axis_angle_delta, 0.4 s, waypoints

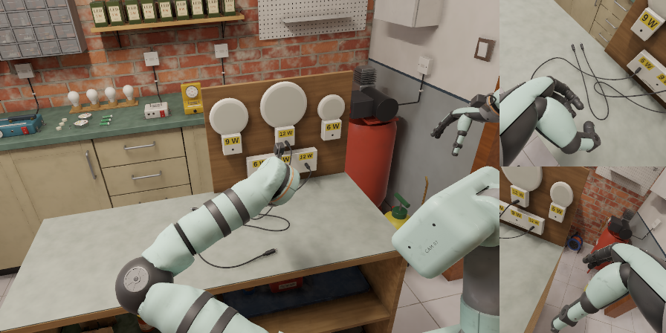R 521 -243 281, 8 37 -93, 98 -21 0, 81, tips 13 -10 103, 18 89 104, 3 90 105. L 548 165 187, 51 -66 -54, -42 -75 51, 13, tips 14 -21 90, 14 -57 92, 5 -36 63. Base. Camera -133 351 677, 85 -15 -50, -20 -98 -6

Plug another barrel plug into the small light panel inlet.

right position: 0.8 0.0 -0.4; rotation: -0.05 1.00 -0.05 0.5
left position: 0.7 0.0 -0.4; rotation: -0.06 1.00 0.06 0.4; gripper: 1.3; thumb: 0.0 0.0 0.0; index: 0.0 0.0 0.0; middle: 0.0 0.0 0.0
base: -0.3 0.0 0.0
